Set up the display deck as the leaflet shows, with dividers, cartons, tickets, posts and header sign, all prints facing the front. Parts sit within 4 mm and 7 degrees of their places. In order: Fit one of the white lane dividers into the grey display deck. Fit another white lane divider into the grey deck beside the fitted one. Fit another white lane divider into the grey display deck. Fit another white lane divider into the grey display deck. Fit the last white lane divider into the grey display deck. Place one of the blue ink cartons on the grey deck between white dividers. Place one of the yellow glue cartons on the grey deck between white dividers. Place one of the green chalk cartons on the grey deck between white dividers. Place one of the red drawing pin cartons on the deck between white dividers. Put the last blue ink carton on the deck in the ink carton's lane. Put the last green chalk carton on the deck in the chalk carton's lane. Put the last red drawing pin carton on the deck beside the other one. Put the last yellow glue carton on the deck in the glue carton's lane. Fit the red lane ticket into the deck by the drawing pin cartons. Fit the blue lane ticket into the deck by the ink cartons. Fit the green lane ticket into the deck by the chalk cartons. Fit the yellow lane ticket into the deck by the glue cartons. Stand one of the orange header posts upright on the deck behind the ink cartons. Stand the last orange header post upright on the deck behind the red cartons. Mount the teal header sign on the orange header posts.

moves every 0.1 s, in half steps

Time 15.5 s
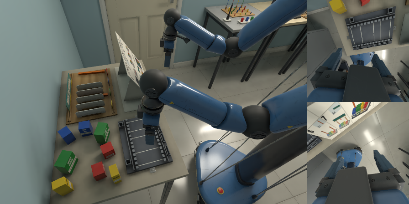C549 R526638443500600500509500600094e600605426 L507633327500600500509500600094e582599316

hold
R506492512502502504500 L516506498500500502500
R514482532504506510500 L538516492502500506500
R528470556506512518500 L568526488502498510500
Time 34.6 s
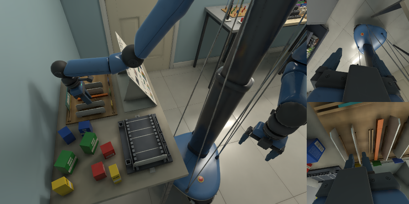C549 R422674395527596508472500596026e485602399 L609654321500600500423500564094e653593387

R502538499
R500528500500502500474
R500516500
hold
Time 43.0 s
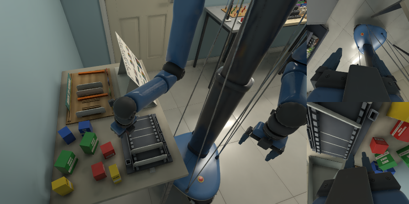C549 R473663343487597518430504429026e530618396 L608654321500600500423500564094e653593387

R412486545502580503500
R412488548501578504500
R412490553501578504500
R416492555501578504500
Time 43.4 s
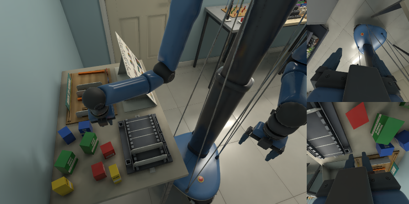C549 R454660354498597524402502483026e518615390 L609654321500600500423500564094e653593387

R419496555501578504500
R424500555501580502500
R430502557504580499500
R440506558505580497500
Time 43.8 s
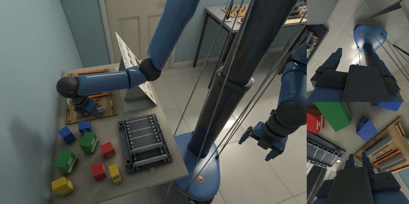C549 R437661366513597523410502543026e503611388 L608654321500600500423500564094e653593387

R449512557505580494500
R457516554507580493500
R465516551509574492500
R474516544510562490500
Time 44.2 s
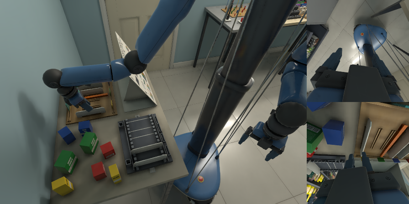C549 R428664378531594515449503586026e488604390 L608654321500600500423500564094e653593387

R484516533509550492500
R491516523507534493500
R495516513505522497500
R497516507503512498500
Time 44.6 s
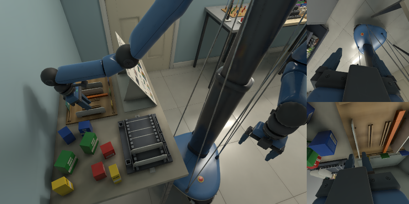C549 R426668383539591512472500596026e480598392 L608654321500600500423500564094e653593387

R499518503
R500516500
R500508500
hold
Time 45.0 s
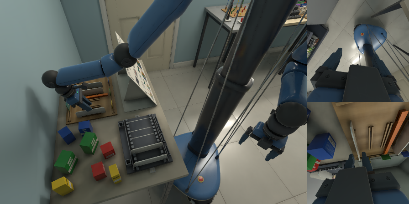C549 R426671383539591512472500596026e479597392 L608654321500600500423500564094e653593387

R500500500
hold
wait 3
R502518499
R502536499
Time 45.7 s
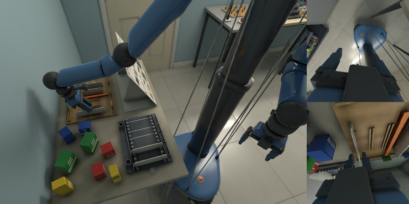C549 R426674383539591512472500596026e478597392 L609654321500600500423500564094e653593387

R500538500498500501500
R499528498
R500514500
R500504500
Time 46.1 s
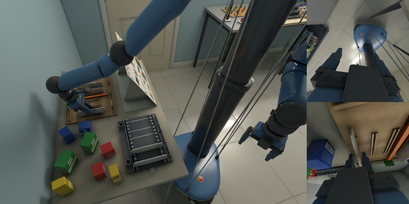C549 R426679383539591511472500596026e475594392 L608654321500600500423500564094e653593387

hold
R500500500500500500474
hold
hold
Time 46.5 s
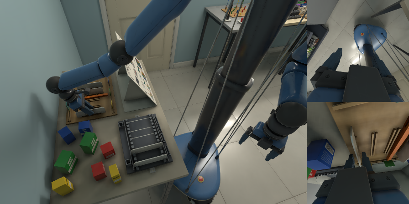C549 R426679383539591511472500596026e475594391 L609654321500600500423500564094e653593387

hold
R500500500
hold
hold
hold
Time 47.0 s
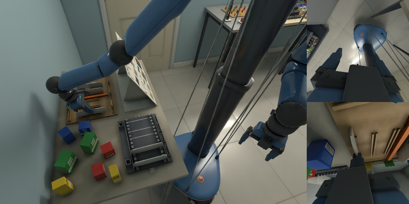C549 R426679383539591511472500596002e475594391 L609654321500600500423500564094e653593387

R500486500
R500472500
R502464492497492502500
R505460482493482505500
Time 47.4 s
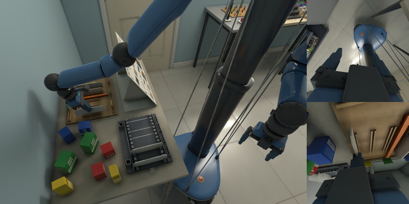C549 R426674382538592511470501595002e479597392 L608654321500600500423500564094e653594387

R511452466486464507500
R516446453479448512500
R524448443479434515500
R530454438477424516500
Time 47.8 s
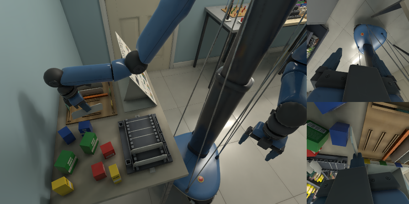C549 R429663372525596510436509577002e491605390 L608654321500600500423500564094e653594387

R540464441480418516500
R548474446484416518500
R559488452487416516500
R570498457490416517500
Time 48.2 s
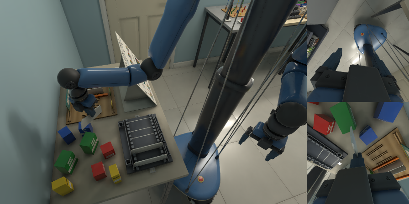C549 R440657360506600507403505522002e507612390 L608654321500600500423500564094e653594387

R580506465492416517500
R587512472497416517500
R596516478500418517500
R602516483500420517500
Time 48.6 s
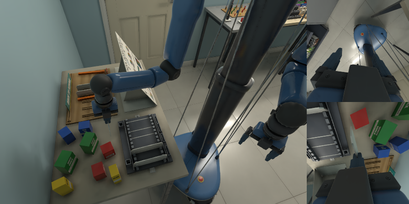C549 R459659353489599503409491459002e528618399 L609654321500600500423500564094e653594387

R603516488502420518500
R603516491507420517500
R596518495510418518500
R587520496511418519500
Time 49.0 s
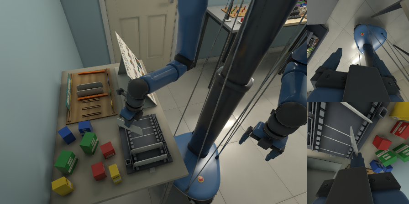C549 R482663352475597496453485413002e545617417 L609654321500600500423500564094e653594387

R568520497515418521500
R551522497517420522500
R532524497518430519500
R519526499516444516500
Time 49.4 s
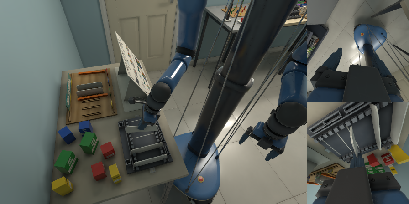C549 R494668351464593490513494401002e546613431 L609654321500600500423500564094e653594387

R509530499510466510500
R503532498505486504500
R502520499501496502500
R500506500
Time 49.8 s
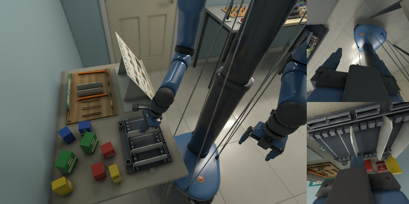C549 R495674351461591488529500404002e546613433 L608654321500600500423500564094e653593387

hold
hold
hold
R501508502501500497500
R499514503
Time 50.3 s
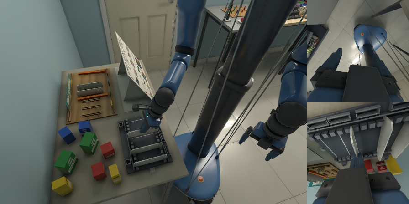C549 R496675351461591488529500404002e546613433 L609654321500600500423500564094e653593387

R499518503
R500518500
R500516500
R500514500
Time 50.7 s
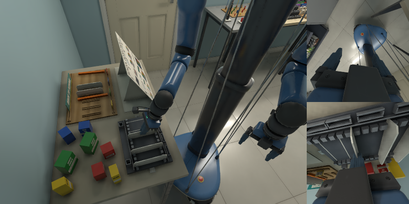C549 R495679351462592488529500404002e546613432 L609654321500600500423500564094e653593387

hold
hold
R501504502502500499524
hold
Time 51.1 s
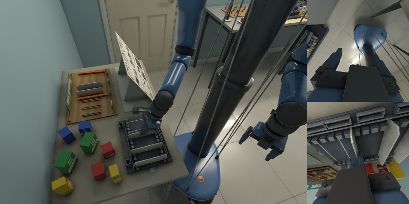C549 R495679351461591488529500404003e546613432 L609654321500600500423500564094e653593387

hold
hold
hold
hold
R500498500
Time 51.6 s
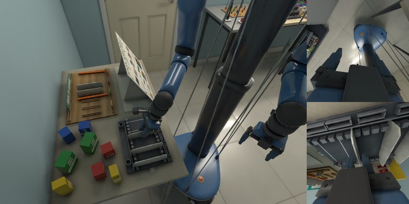C549 R496680351462592489529500404026e546613432 L609654321500600500423500564094e653594387

R499488498
R499476498
R500468500
R501464502
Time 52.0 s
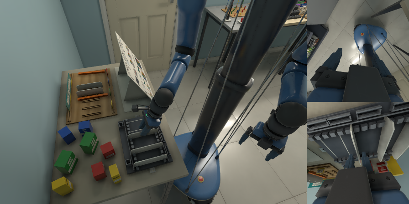C549 R495674351462592488529500404026e546613432 L608654321500600500423500564094e653593387

R498468501499502498500
R496476501497504499500
R491480501494508499500
R485476503493514497500
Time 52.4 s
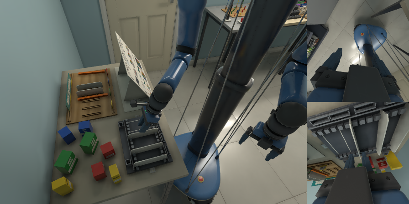C549 R494668352462592488524497403026e547613433 L609654321500600500423500564094e653593387

R471464508485528493500
R455450512479542490500
R439440517474556486500
R428436522473564485500
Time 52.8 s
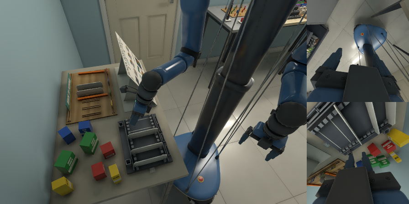C549 R483657355466593484488479403026e552614427 L609654321500600500423500564094e653593387

R422438527474566484500
R417442530474568484500
R411446536477568484500
R407450542482568484500
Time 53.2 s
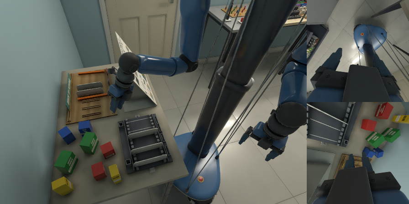C549 R464644362470594484438467428026e548617412 L609654321500600500423500564094e653593387

R406458547484566484500
R405464553485566486500
R404470558487568485500
R405478563490568485500
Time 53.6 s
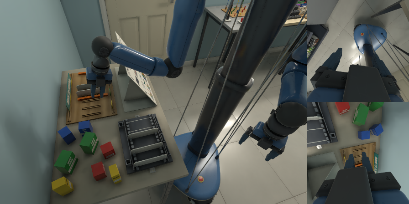C549 R442636374474596487408471473026e528618402 L609654321500600500423500564094e653593387

R407488566492568484500
R412496570495568482500
R421506573496572481500
R431516576498574479500
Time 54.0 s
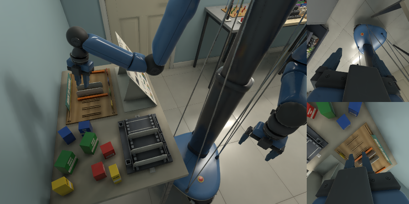C549 R424637390484599495405486527026e507614401 L608654321500600500423500564094e653593387

R444530577503574476500
R458540577505574475500
R471552575508572473500
R484562572511570470500
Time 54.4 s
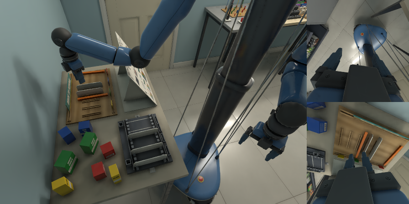C549 R415647407505600503433501574026e492607404 L608654321500600500423500564094e653593387

R493572568515566473500
R499580559515560475500
R503580544513546479500
R506574530510530486500
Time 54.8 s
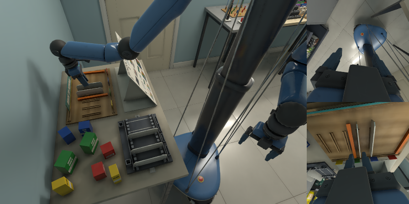C549 R414664419525597507468501595026e480599408 L608654321500600500423500564094e653593387

R506560515505514494500
R503542505503504498500
R502522499
hold
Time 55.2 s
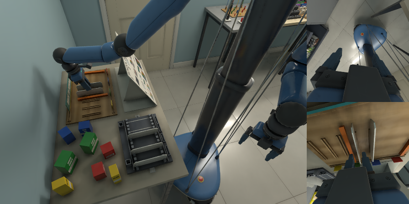C549 R415672420528596508472500596026e476596409 L608654321500600500423500564094e653593387

R500500500
hold
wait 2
R500518500499500503500
R500536500
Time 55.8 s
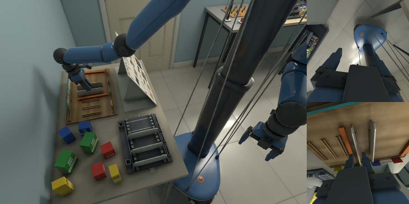C549 R415674420526596508472500596026e476596409 L608654321500600500423500564094e653593387

R500536500
R498526501
R500516500
hold
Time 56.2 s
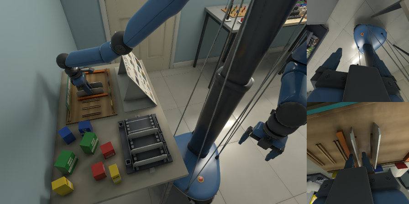C549 R415680420526596508472500596026e473593410 L608654321500600500423500564094e653593387

hold
R500498500500500500474
R500500500
hold
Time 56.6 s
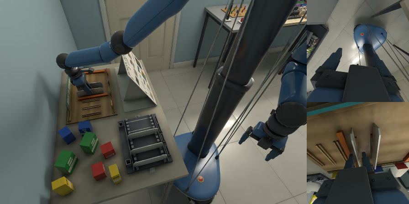C549 R415680420526596508472500596026e473593410 L609654321500600500423500564094e653593387

hold
hold
hold
hold
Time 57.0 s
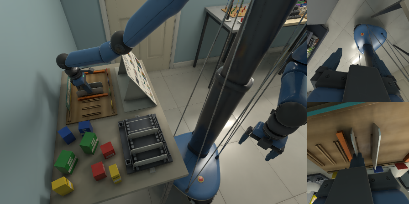C549 R415680420526596508472500596002e473593410 L608654321500600500423500564094e653593387

hold
hold
hold
R500484500
R501466497498496501500
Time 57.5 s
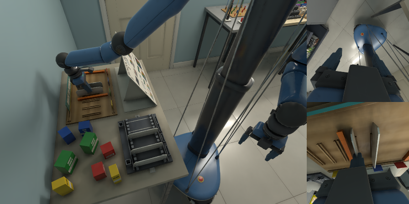C549 R415678420526596508472500596002e474594409 L608654321500600500423500564094e653593387

R497450488493484505500
R493438476490468510500
R491424462487452513500
R494412453487440516500
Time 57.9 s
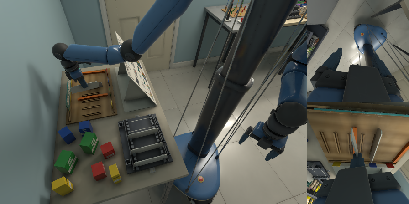C549 R413663414516599506445504584002e483601407 L608654321500600500423500564094e653594387

R498408448486432519500
R504412442487426521500
R514420439493424522500
R525428437496424522500
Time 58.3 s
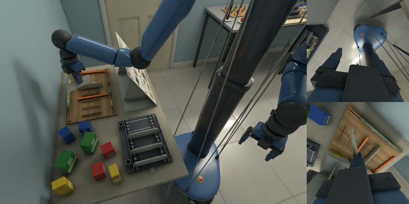C549 R415644401497600502409496542002e493607403 L608654321500600500423500564094e653594387

R539442437501424523500
R554456437506424523500
R569472434509424523500
R580488436512424521500
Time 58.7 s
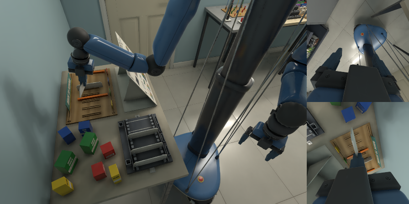C549 R429635387478598500404478485002e509614400 L608654321500600500423500564094e653594387

R589504439515426519500
R594516443516428516500
R595528447518430512500
R597538453518432509500
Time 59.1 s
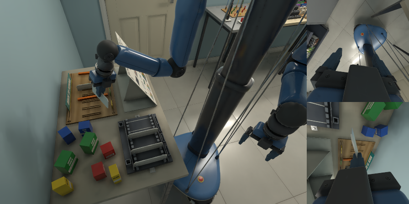C549 R450640375468595498430474433002e533618403 L609654321500600500423500564094e653594387

R597548458519432506500
R595556462519432504500
R594562465520432501500
R592566468519434499500
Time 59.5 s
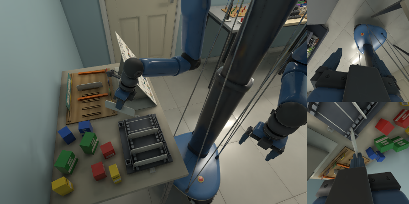C549 R471652367467594495474486404002e551616415 L609654321500600500423500564094e653594387

R590568472518434498500
R587570475517436496500
R573564479512446497500
R556552486509460496500
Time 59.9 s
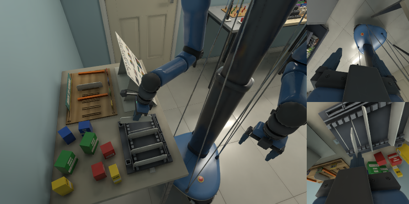C549 R489667362471595493518498402002e555613428 L609654321500600500423500564094e653594387

R538540491505472497500
R522530493503484498500
R509526496502494499500
R502524499
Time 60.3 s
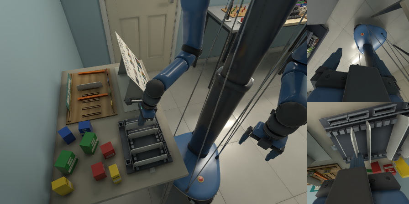C549 R493674361473596492529500404002e554612431 L609654321500600500423500564094e653593387

R500514500499500498500
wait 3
R500500500
hold
hold
